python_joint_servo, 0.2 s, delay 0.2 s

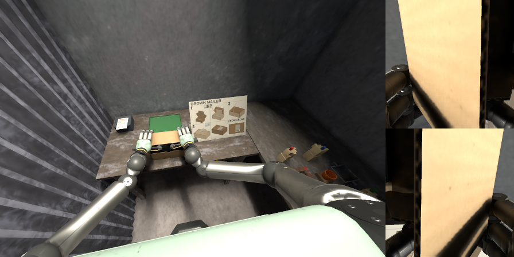R joints 35 25 -83 94 47 -48 32, 645 -41 170, 93 10 -36, 35 14 93, 31, tips 0 -23 142, 23 30 146, 0 26 145, -23 24 145. L joints 10 33 -45 102 25 -34 26, 647 171 171, 93 -10 -36, -34 14 -93, 42, tips 0 32 144, 23 -31 146, 0 -28 145, -23 -28 145. Torso joints 921. Base. Camera 133 -12 795, 65 -11 -75, -17 -99 0
right.servo_j([0.610, 0.437, -1.447, 1.635, 0.827, -0.833, 0.564])
right.gripper.move(0.031)
right.move_thumb(0.000, -0.023, 0.142)
right.move_index(0.023, 0.030, 0.146)
right.move_middle(0.000, 0.026, 0.145)
right.move_ring(-0.023, 0.024, 0.145)
left.servo_j([0.183, 0.578, -0.792, 1.784, 0.430, -0.585, 0.452])
left.gripper.move(0.042)
left.move_thumb(0.000, 0.032, 0.144)
left.move_index(0.023, -0.031, 0.146)
left.move_middle(0.000, -0.028, 0.145)
left.move_ring(-0.023, -0.028, 0.145)
torso.move(0.921)
base.move(0.000, 0.000, 0.000)

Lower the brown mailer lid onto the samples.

right.servo_j([0.593, 0.447, -1.487, 1.614, 0.918, -0.753, 0.530])
right.gripper.move(0.061)
right.move_thumb(0.000, -0.042, 0.145)
right.move_index(0.023, 0.040, 0.146)
right.move_middle(0.000, 0.039, 0.147)
right.move_ring(-0.023, 0.040, 0.146)
left.servo_j([0.149, 0.586, -0.806, 1.758, 0.510, -0.475, 0.424])
left.gripper.move(0.062)
left.move_thumb(0.000, 0.041, 0.145)
left.move_index(0.023, -0.040, 0.147)
left.move_middle(0.000, -0.040, 0.146)
left.move_ring(-0.023, -0.040, 0.146)
